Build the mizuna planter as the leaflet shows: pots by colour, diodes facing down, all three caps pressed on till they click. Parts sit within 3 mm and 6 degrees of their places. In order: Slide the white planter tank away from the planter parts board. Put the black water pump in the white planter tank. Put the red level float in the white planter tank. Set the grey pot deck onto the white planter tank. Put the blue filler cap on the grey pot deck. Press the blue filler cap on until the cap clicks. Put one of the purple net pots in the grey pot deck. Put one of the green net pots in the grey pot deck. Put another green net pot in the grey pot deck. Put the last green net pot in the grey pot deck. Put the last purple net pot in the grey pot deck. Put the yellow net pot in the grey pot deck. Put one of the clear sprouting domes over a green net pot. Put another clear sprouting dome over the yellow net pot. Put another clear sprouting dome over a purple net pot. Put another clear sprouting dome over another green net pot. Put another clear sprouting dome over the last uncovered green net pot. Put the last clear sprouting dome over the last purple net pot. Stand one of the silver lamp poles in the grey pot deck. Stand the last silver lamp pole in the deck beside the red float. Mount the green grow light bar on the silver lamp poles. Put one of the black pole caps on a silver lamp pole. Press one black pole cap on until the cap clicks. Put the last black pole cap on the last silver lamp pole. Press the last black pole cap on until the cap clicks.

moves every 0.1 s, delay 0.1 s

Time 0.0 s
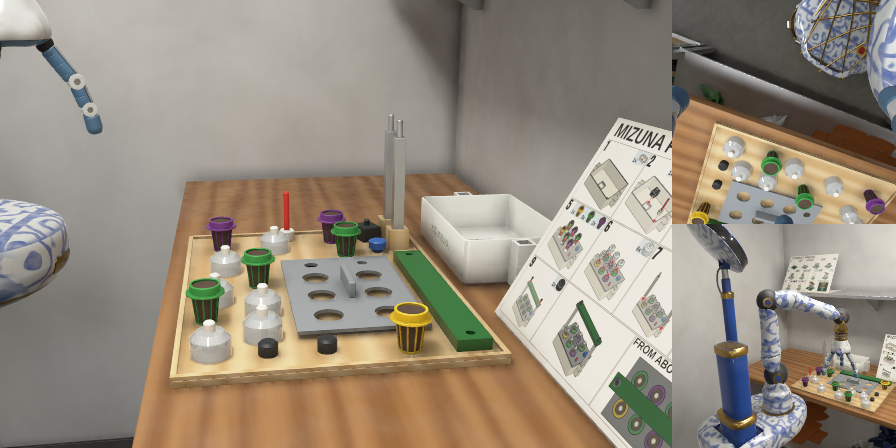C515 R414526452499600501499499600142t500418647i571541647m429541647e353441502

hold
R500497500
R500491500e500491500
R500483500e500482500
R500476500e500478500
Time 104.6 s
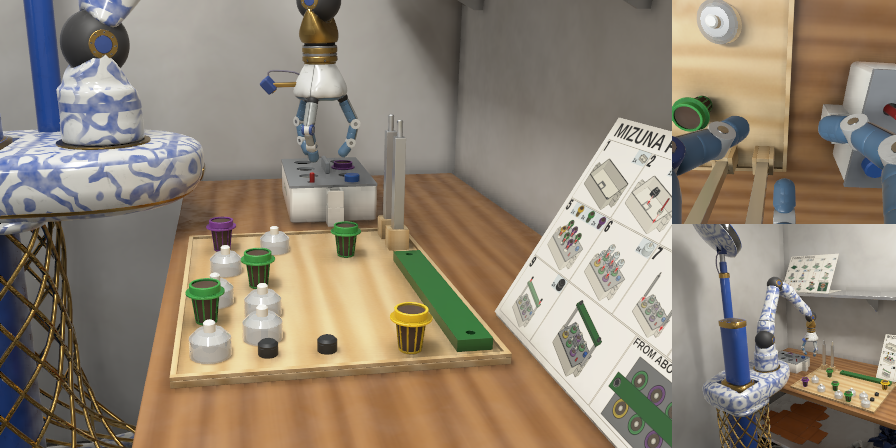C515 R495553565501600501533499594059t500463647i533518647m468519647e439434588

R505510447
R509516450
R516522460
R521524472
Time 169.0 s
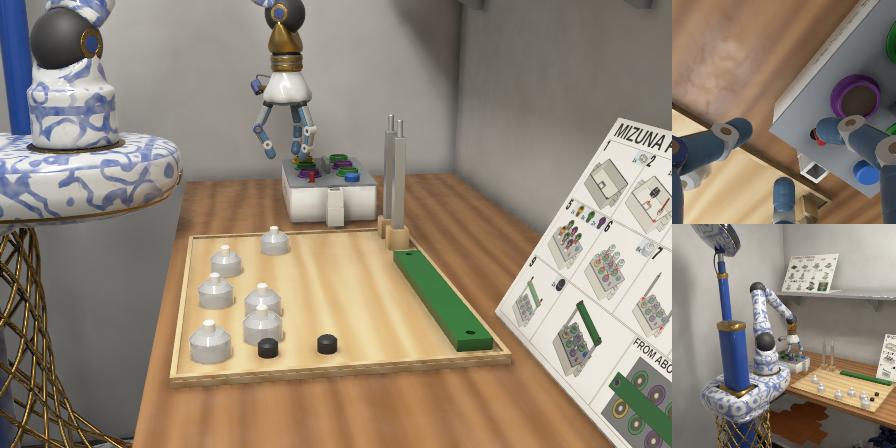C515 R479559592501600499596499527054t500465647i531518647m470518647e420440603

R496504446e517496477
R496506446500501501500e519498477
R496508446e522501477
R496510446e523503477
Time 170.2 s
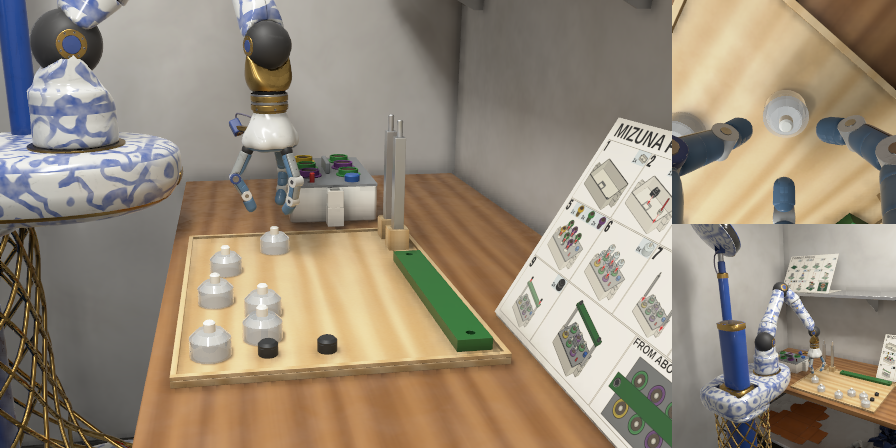C515 R475571544500600500596500526054t500465647i531518647m470518647e442442579

hold
hold
R500499501
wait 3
R500502500t500506500i495497500m505497500
R500504500t500511500i490494500m509494500
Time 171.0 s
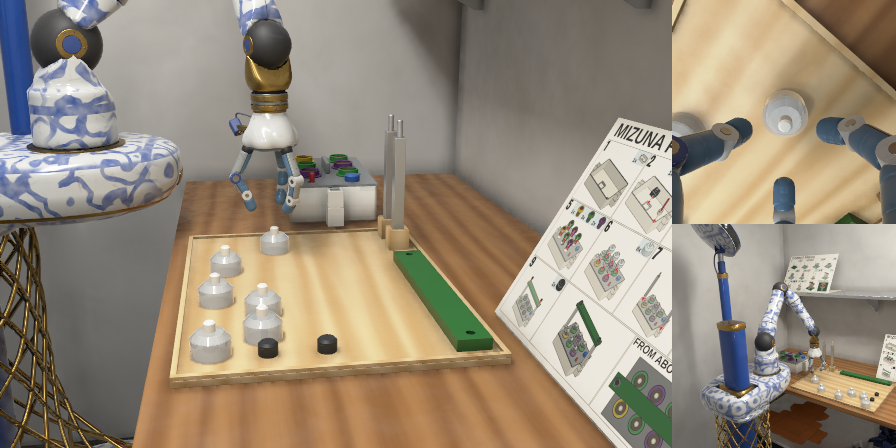C515 R475570544500600500596500526054t500465647i531518647m470518647e442442579

R500506500t500503499i495497499m505497499
R500508500t500501500i499499500m501499500
R501512501t500503500i497498500m503498500
R501514500500499499500t500505500i495497499m505497499
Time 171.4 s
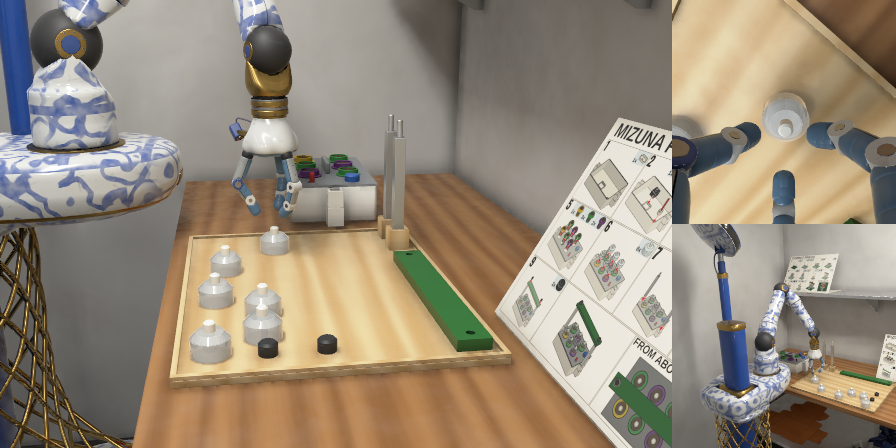C515 R475573544500600500596500526041t500471646i524514646m476514646e444443578

R500514500t500501500i498499500m502499500
R499513500t500501500i498499500m502499500e509508498
R500511500t500505499i494497498m506497498e508508499
R500508500t500502500i499500500m501500500
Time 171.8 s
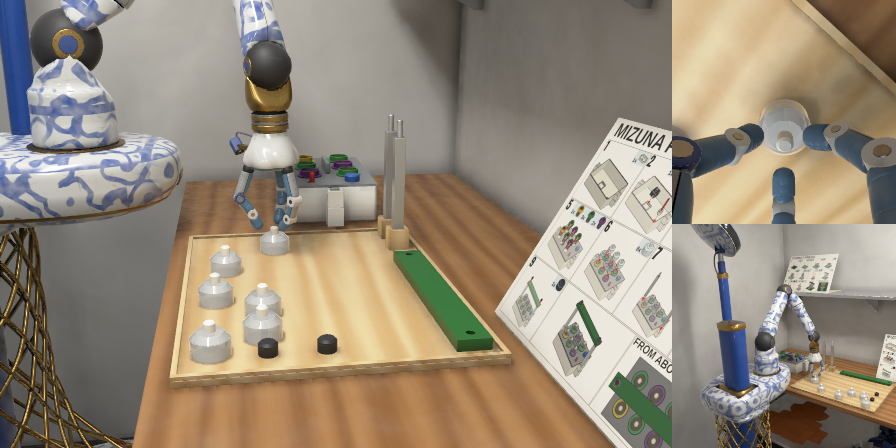C515 R475579544501600500596499527034t500474646i521512646m478512646e448446577

Rt500503499i496498499m504498499
R500501500t500498501i503501501m497501501
Rm498501501
hold
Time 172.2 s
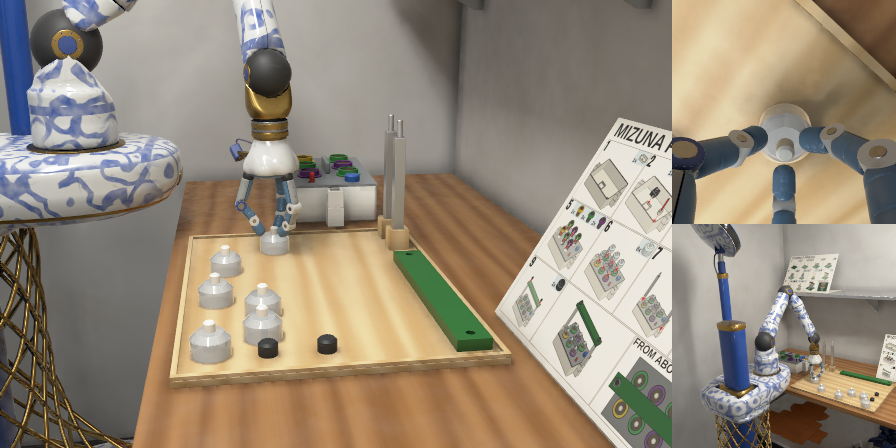C515 R475581544501600500596499527027t500478646i518511646m482511646e449448576

Rt500502500i499499500m501499500
Rt500505500i496498500m504498500
Rt500505500
Rt500505500i496498500m504498500
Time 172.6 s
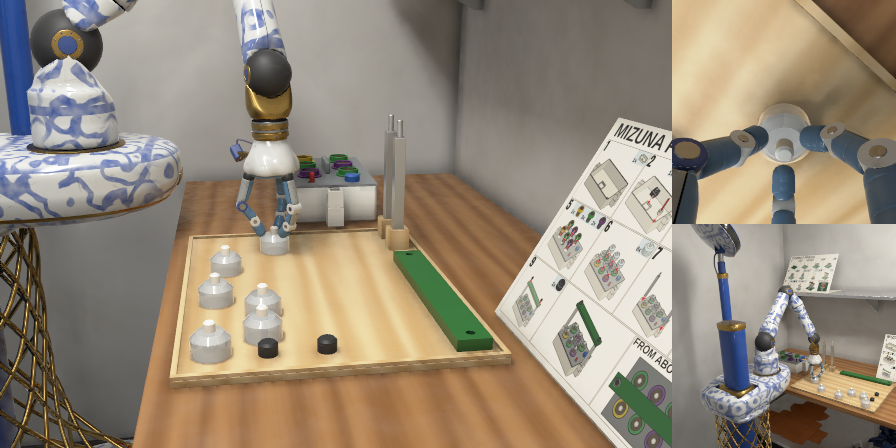C515 R476581544501600500596499527026t500479647i518510646m482510646e449448576

Rt500505500i500501500m504498500
Rt500501500i499500500m501500500
Rt500503498i496498498m504498498
Rt500504497i493496497m507496496
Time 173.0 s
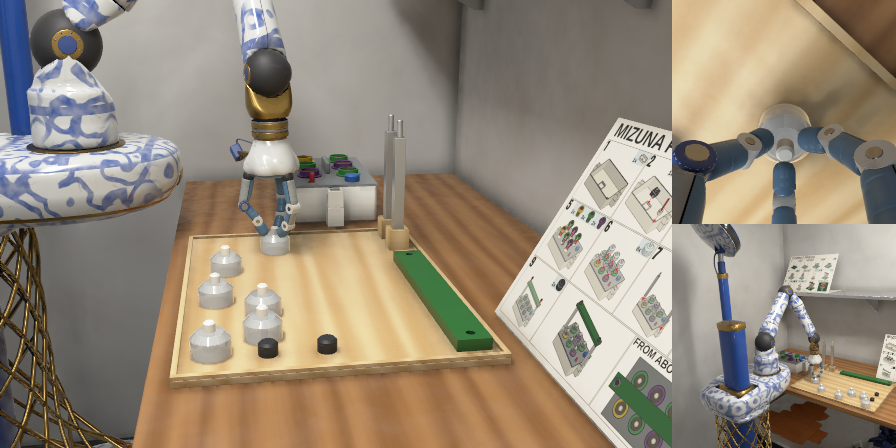C515 R476581544501600500596499527022t500483647i517510646m484510647e449448576

hold
hold
Rm505497498
Rt500502500i497498499
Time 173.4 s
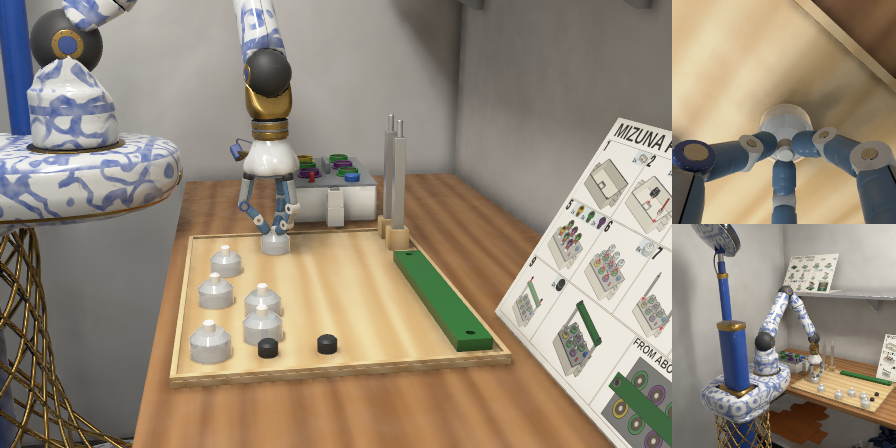C515 R476581544501600500596499527013t500486644i513508644m488507644e449448576

Rm503498499
R500499500i497498499
R500493500m502498499
R500486502t500504499i496498499m504498499
R502478508i496498498
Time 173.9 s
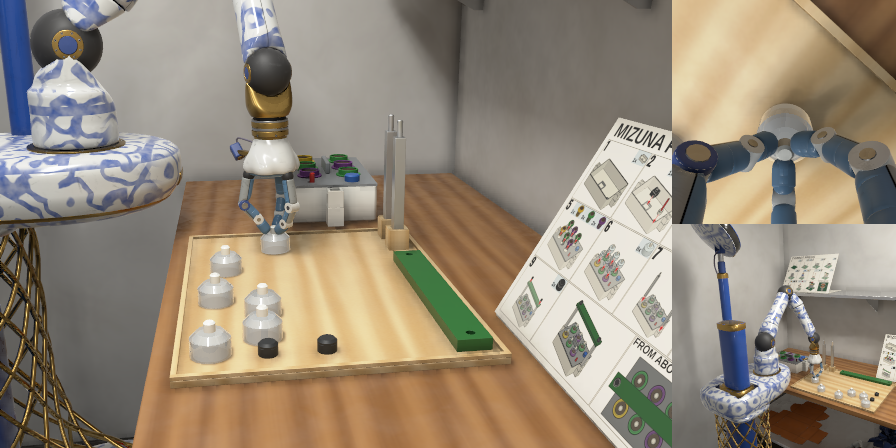C515 R476580544501600500596499527011t500486645i512507645m488506644e449447577

R504473515
R507471527t500503499i495497498m505498498
R510471537500500501500t500504498i494496497m506497497
R512474544t500505498i493496497m508496496e474494529
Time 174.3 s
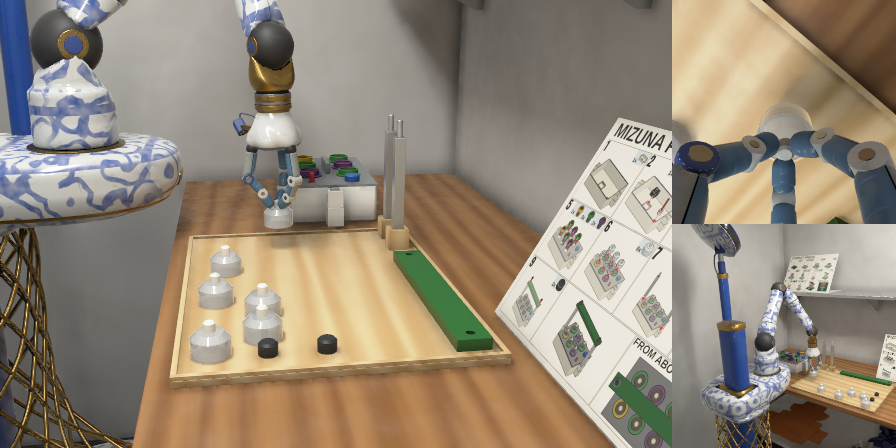C515 R477569551501600500596499527011t500487645i512507645m489506645e439441583

R512478546i492496496e477497527
R512480548e480499524
R513482549e483501522
R513485549e486504520
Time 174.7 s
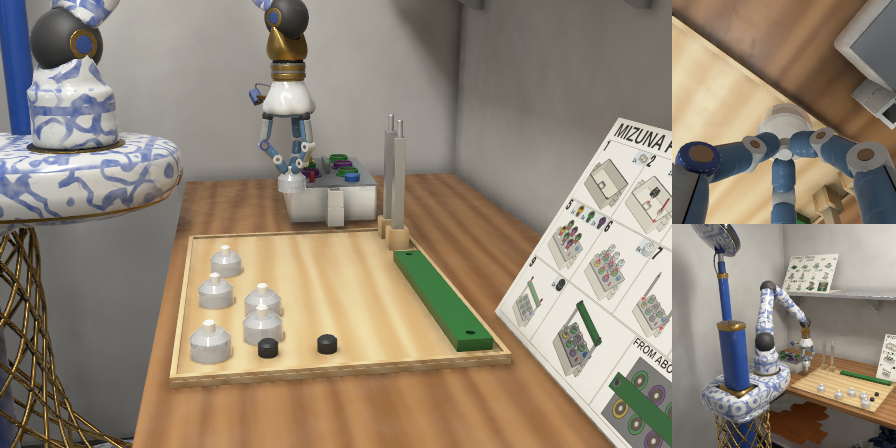C515 R482559570501600499596500527010t500488645i512507645m489506645e429439594

R513486549e489506519
R513487549501500501500
R513488550
R513490550
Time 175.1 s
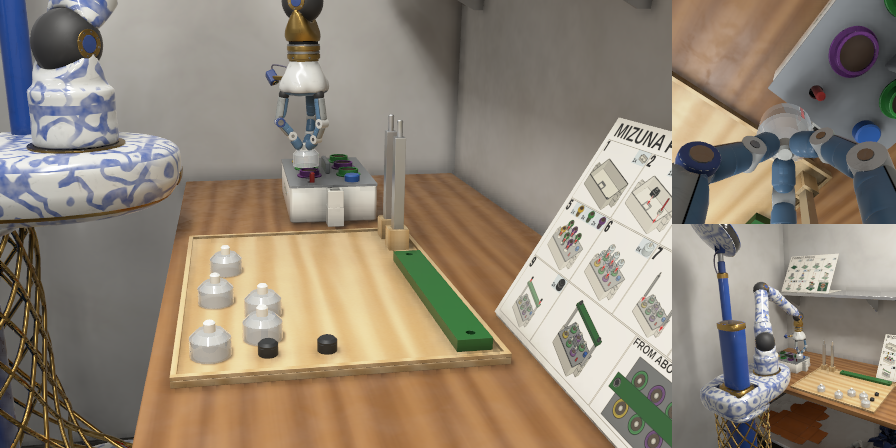C515 R488553591500600499596500527010t500488645i512507645m489506645e424441603

R513491550
R513492550e499516520
R513493550
R514495551
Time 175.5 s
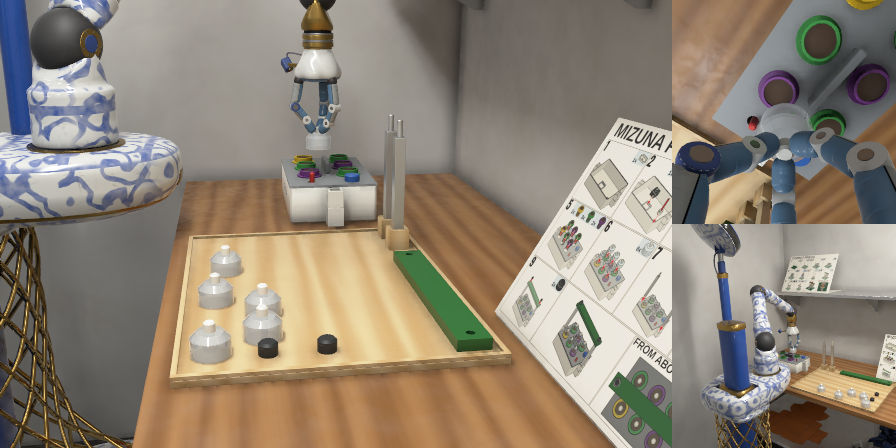C515 R493549612499600499596501527010t500488645i512507645m489506645e423447611

R514496550500500500500
R513499549
R513502548501500500500
R511506540
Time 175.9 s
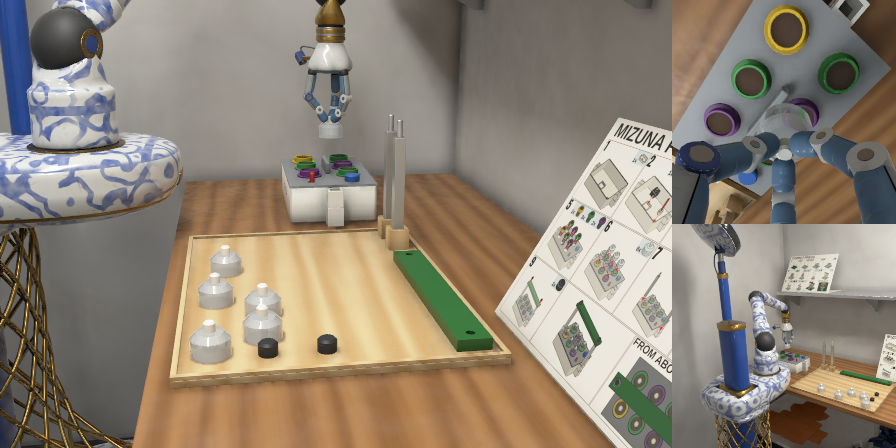C515 R499547634499600498596502527010t500488645i512507645m489506645e425456618

R509509530
R506510519e506517508
R503511511
R501507504t500504498i494498497m506498497
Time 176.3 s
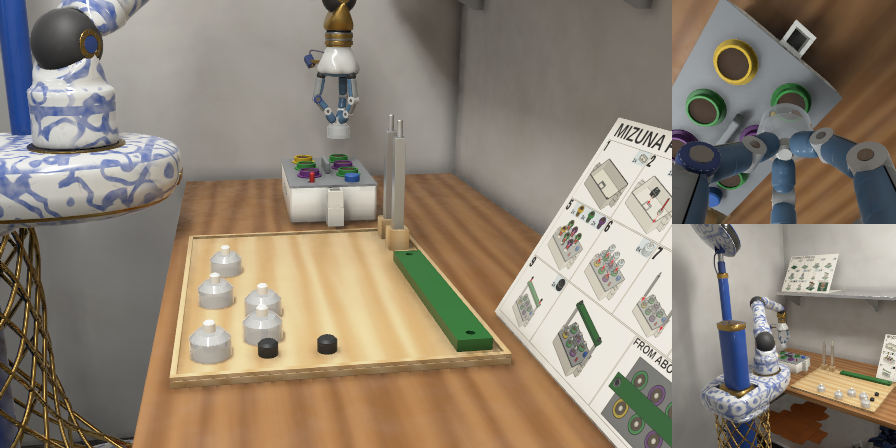C515 R503551648498600499596502527010t500488645i512507645m489506645e430465623

R501502501t500502499i495499498m505499498
hold
Ri495498498
R500501499
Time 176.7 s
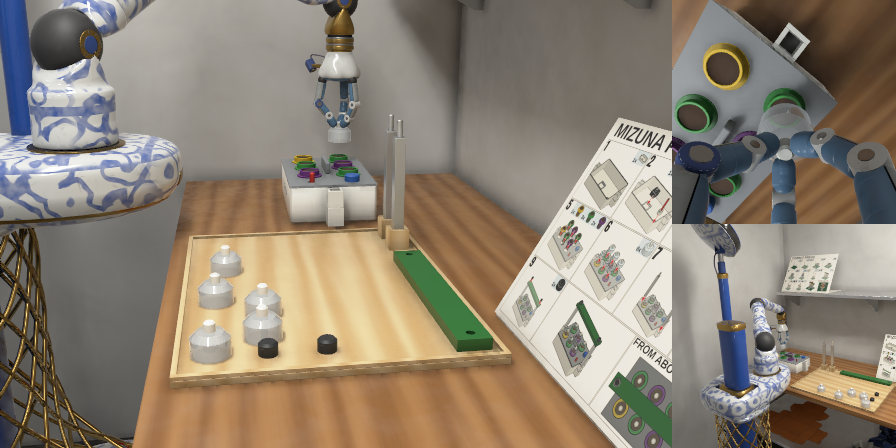C515 R503553649499600499596501527010t500487645i512507645m489506645e430467623

R500507498
R500513498
R501517499
R500517499
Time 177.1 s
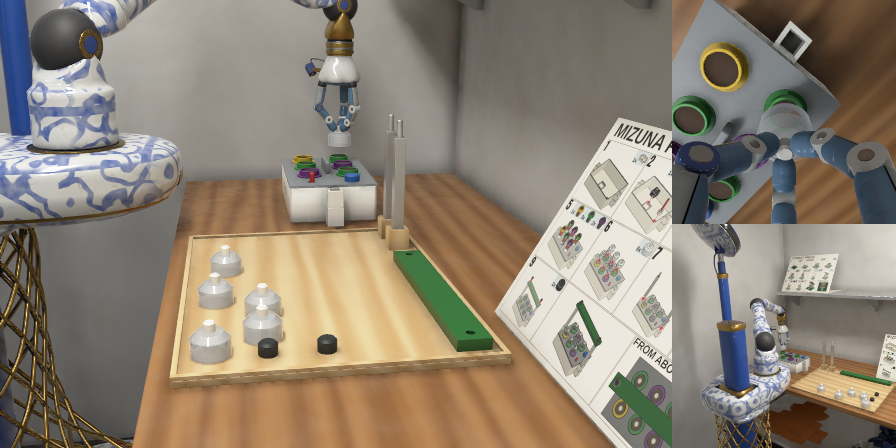C515 R503556649499600499596501527010t500487645i512507645m489506645e431468624

R500515499
R500512499
R500508499
R500506500m506498497
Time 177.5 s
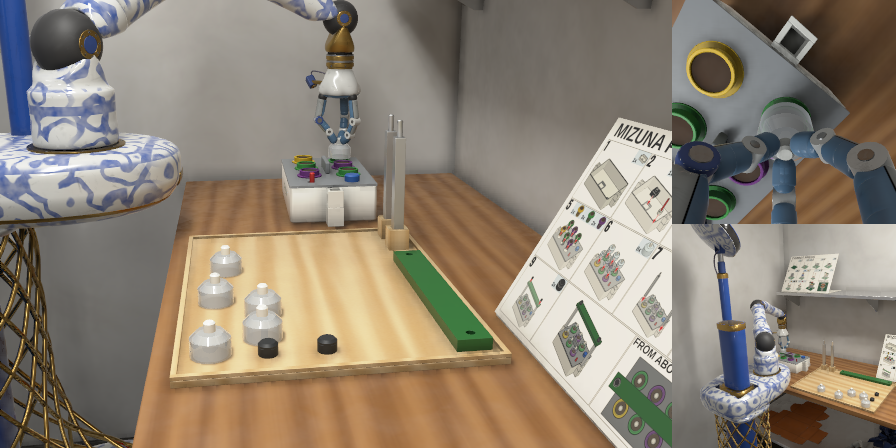C515 R503562648499600499596501527010t500488645i512507645m489507645e432470624

R500503500
Ri494497497
Rt500503499i493497497m507498497
Rt500504498i492496496m508497496
Ri494497497m506498497
R500501499t500501500i498499499m502499499
R500500499t500499500i501500500m499500500
R500499500t500498500i501501500m499501500
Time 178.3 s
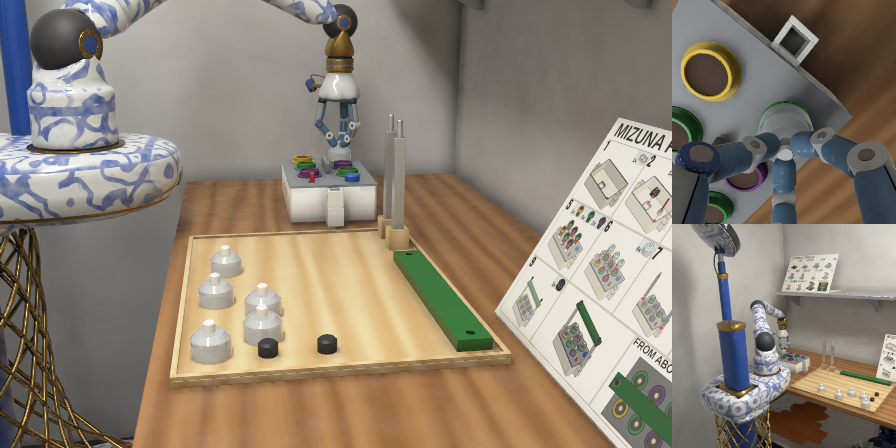C515 R503563649499600500596501527011t500488645i513507645m489507645e432471625

R500499500t500497500i502501500m498501500
R500498500t500497500i502501500m498501500
R500497499t500493500i505503500m494503500
R500496500t500492501i506504501m493504501
R500496500i505503501
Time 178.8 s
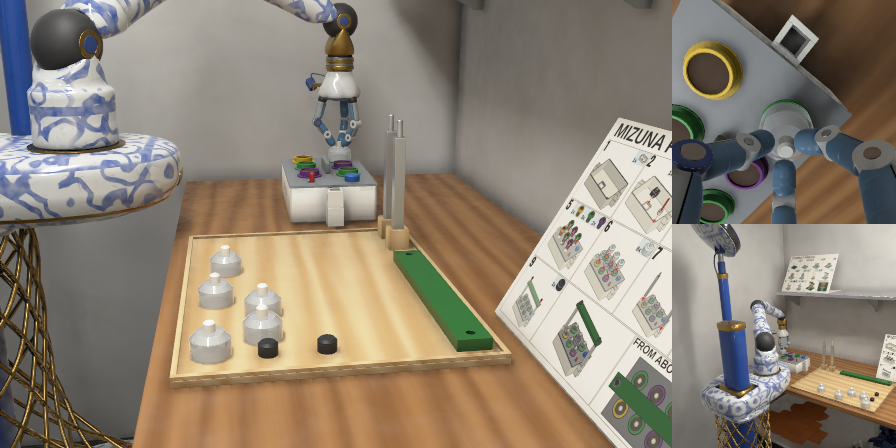C515 R503563648499600499596501527020t500482645i516509645m485509645e432470624

R500497500t500496501m496503501
Ri502501501m497501501
Rm498501501
hold
R500499499
R499492497
